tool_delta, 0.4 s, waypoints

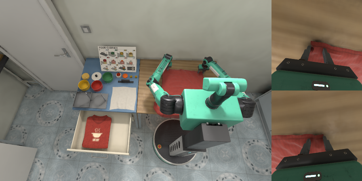R 681 1430 943, 0 100 0, 100 0 -5, 44. L 282 1428 994, 0 100 -1, 100 0 -6, 44. Base. Camera 1625, -4 89 45, 100 5 0

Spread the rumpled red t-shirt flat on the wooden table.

R500500503 L500499503 B500500500
